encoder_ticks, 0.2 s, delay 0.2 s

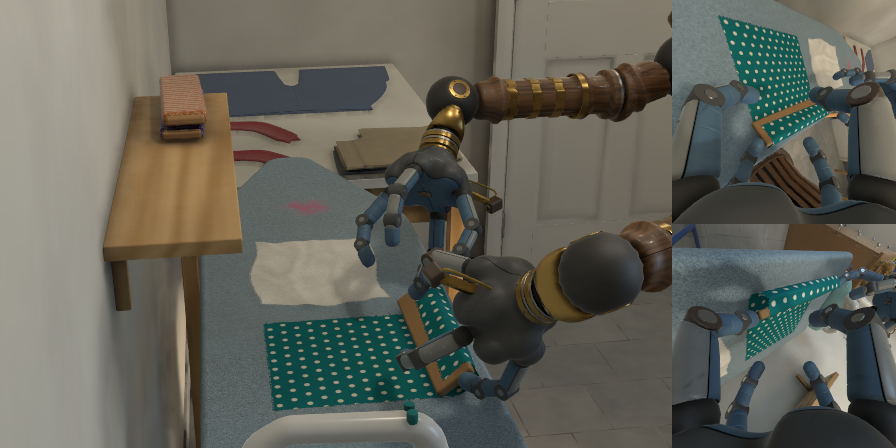R joints 12 -4 -20 96 45 -63 -55, 606 29 970, 38 71 -60, 43 44 79, 101, tips 0 -60 179, 60 0 178, 0 60 179, -60 0 179. L joints -18 2 47 90 52 -91 101, 605 253 969, 37 -71 -60, 43 -44 79, 103, tips 0 60 179, 59 0 179, 0 -62 179, -59 0 179. Torso joints 637. Base. Camera 866 1304 1563, -11 -92 -38, -99 13 -1
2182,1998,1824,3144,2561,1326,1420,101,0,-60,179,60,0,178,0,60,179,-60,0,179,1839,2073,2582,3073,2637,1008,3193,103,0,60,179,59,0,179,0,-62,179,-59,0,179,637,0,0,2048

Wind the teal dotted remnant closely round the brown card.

2158,2110,1802,3075,2516,1208,1653,96,0,-56,178,60,0,178,0,60,179,-60,0,179,1867,2183,2565,3022,2453,901,3346,86,0,60,179,60,0,179,-4,-52,178,-59,0,179,637,0,0,2048
